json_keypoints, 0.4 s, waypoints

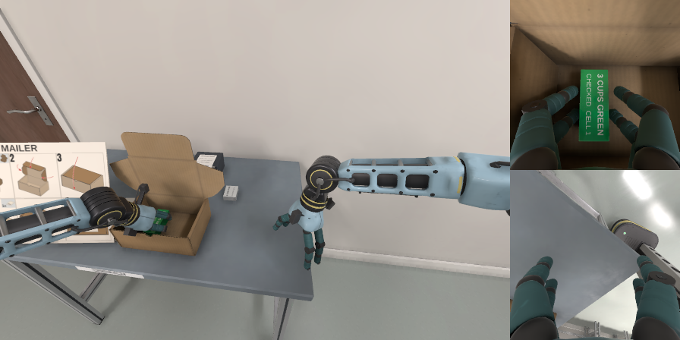R 430 -167 878, -8 19 -98, -92 -38 0, 112, tips 19 -66 131, 19 66 131, -19 66 131, -19 -66 131. L 578 241 847, 49 -13 -86, -26 -97 0, 48, tips 19 33 131, 19 -31 131, -19 -28 130, -19 27 130. Base. Head -8 36. Camera 139 -13 1347, 80 -12 -59, -14 -99 0
{"right": {"points": [439.4, -190.3, 994.9, 491.0, -141.9, 877.7, 369.4, -192.5, 877.4], "thumb": [18.6, -65.9, 131.1], "index": [18.6, 65.8, 131.2], "middle": [-18.6, 65.7, 131.2], "ring": [-18.6, -65.7, 131.2]}, "left": {"points": [519.6, 256.1, 950.3, 569.0, 207.7, 846.5, 586.6, 273.5, 846.6], "thumb": [18.7, 33.3, 131.2], "index": [18.6, -31.0, 131.5], "middle": [-18.6, -28.5, 130.2], "ring": [-18.6, 27.4, 130.1]}, "base": [0.0, 0.0, 0.000], "head": [-0.144, 0.630]}

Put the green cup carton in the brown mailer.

{"right": {"points": [439.8, -190.2, 994.8, 491.3, -141.7, 877.6, 369.7, -192.3, 877.3], "thumb": [18.6, -65.8, 131.2], "index": [18.6, 65.7, 131.2]}, "left": {"points": [519.7, 256.3, 956.3, 568.9, 207.4, 852.4, 586.8, 274.2, 852.5], "thumb": [18.7, 32.7, 131.1], "index": [18.6, -32.9, 131.2], "middle": [-18.6, -34.0, 131.1], "ring": [-18.6, 33.0, 131.0]}}
